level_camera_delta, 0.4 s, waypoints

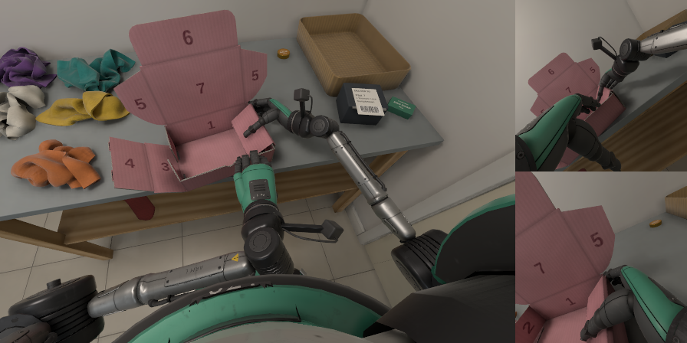R -18 446 434, -90 44 -5, -4 3 100, 96, tips 19 -9 123, 21 105 124, 4 106 125, -12 107 122, -28 104 102. L 17 432 221, -5 91 42, 11 42 -90, 96, tips 15 12 123, 21 -106 124, 4 -106 125, -13 -107 121, -28 -105 102. Base. Camera 1286, 2 86 51, 100 -2 0

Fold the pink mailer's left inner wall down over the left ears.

R500504500501499500500t495501501i499493502m500500500r500500500l500501499 L508531504500501500500t500500501i500500500r500499500l500500500 B500499500
